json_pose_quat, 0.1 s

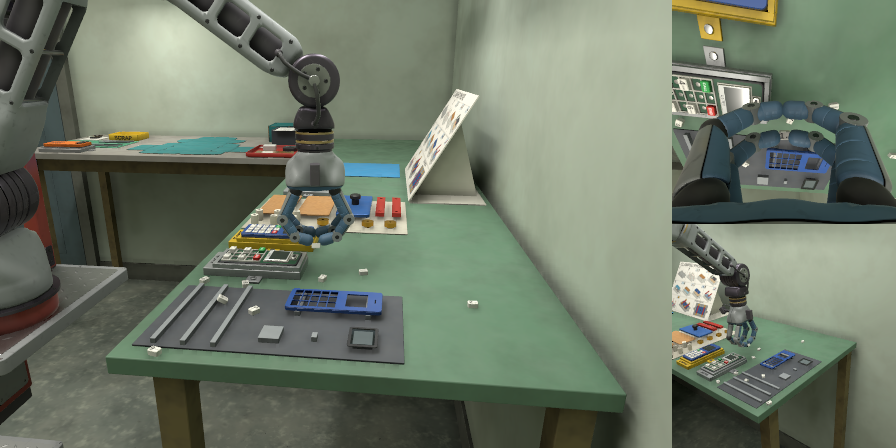R 847 62 874, 1 -4 -100, 99 15 0, 0, tips 18 -8 130, 18 6 130, -18 12 131, -18 -12 131. Base. Camera 964 -663 1141, -11 95 -31, 99 12 0
{"arm": {"position": [0.847, 0.062, 0.874], "rotation": [0.015, 0.651, 0.758, -0.012], "gripper": 0.000, "thumb": [0.018, -0.008, 0.130], "index": [0.018, 0.006, 0.130], "middle": [-0.018, 0.012, 0.131], "ring": [-0.018, -0.012, 0.131]}, "base": [0.000, 0.000, 0.000]}

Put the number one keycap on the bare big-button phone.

{"arm": {"position": [0.825, 0.071, 0.874], "rotation": [0.018, 0.789, 0.614, -0.020], "thumb": [0.018, -0.007, 0.129], "index": [0.018, 0.005, 0.129], "middle": [-0.018, 0.007, 0.129], "ring": [-0.018, -0.007, 0.129]}}
